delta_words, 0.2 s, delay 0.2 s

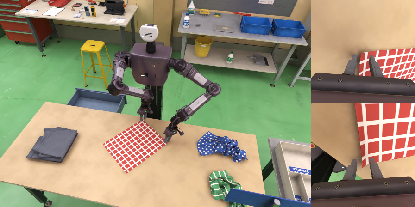R -94 1389 1161, -15 98 -13, -74 -20 -64, 30. L 104 1388 938, -29 92 -25, -70 -39 -60, 30. Base. Camera 2217, 1 72 70, 100 -1 0

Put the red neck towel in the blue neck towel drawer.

R left 2 up 40 tipaway 3 tipright 3 open 5 L left 3 up 40 near 1 tipaway 4 tipright 4 open 6 B500500500
